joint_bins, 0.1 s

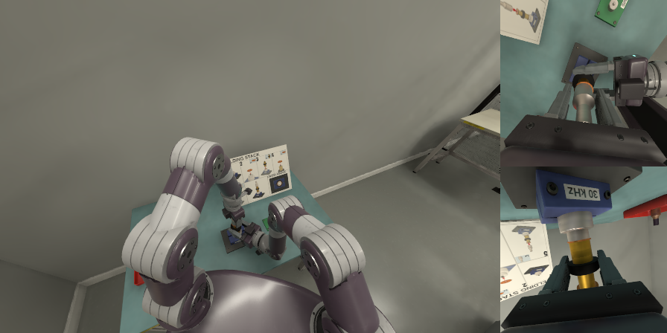R joints -34 52 54 82 -31 -82 -4, 369 155 120, 40 88 -25, -91 41 0, 51. L joints -7 15 38 108 1 19 142, 368 150 183, 0 -1 -100, -69 -72 1, 45. Torso joints 787. Base. Camera 22 16 886, 70 13 -70, 19 -98 0

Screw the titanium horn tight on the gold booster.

128 128 128 128 128 128 128 111 128 128 128 128 128 128 128 15 128 128 128 128
